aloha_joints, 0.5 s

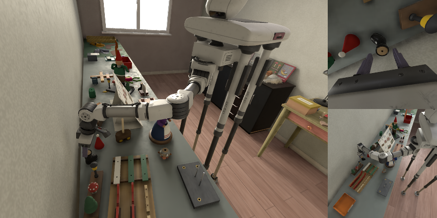R joints -31 90 99 73 -90 -71 -10, 892 -80 93, 17 -10 -98, 53 85 0, 57. Torso joints 690. Base. Camera 989 536 716, -56 -62 -55, -78 62 9
[-0.539, 1.567, 1.722, 1.274, -1.577, -1.231, -0.176, 0.52, 0.690, 0.000, 0.000, 0.000]

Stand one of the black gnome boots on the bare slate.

[-0.525, 1.527, 1.763, 1.245, -1.560, -1.180, -0.157, 0.52, 0.688, 0.000, 0.000, 0.000]
